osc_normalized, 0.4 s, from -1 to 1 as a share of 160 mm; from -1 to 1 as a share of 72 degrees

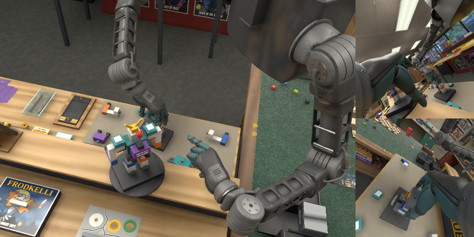R 355 -101 110, 0 0 -100, -63 78 0, 52, tips 15 1 124, 15 92 125, 6 43 74, -10 41 65. L 354 186 242, 6 -76 -64, -6 64 -76, 72, tips 15 12 123, 15 -106 124, 6 -43 75, -10 -40 67. Base. Camera 671 592 979, -34 -57 -75, -89 46 6

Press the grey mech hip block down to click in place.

[0.094, -0.055, 0.193, -0.029, -0.031, 0.119, -0.08, 0.000, 0.000, 0.000, 0.000, 0.000, 0.000, 0.000, 0.000, 0.000, 0.000, 0.000, 0.000, 0.000, 0.000, 0.000, 0.000, 0.000, 0.000, -0.50, 0.000, 0.000, 0.000, 0.000, 0.000, 0.000, 0.000, 0.000, 0.000, 0.000, 0.000, 0.000, 0.000, 0.000, 0.000]
